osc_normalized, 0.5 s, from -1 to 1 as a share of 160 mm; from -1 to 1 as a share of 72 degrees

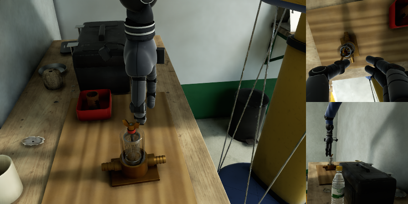R 689 46 182, 0 0 -100, -55 -84 0, 43, tips 0 -31 175, 15 34 178, -15 34 178. Camera 892 490 531, -38 -74 -56, -88 47 -1

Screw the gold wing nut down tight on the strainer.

[0.243, 0.007, -0.002, -0.002, 0.003, 0.095, 0.36, 0.000, -0.028, 0.006, 0.000, 0.000, 0.000, 0.000, 0.000, 0.000]
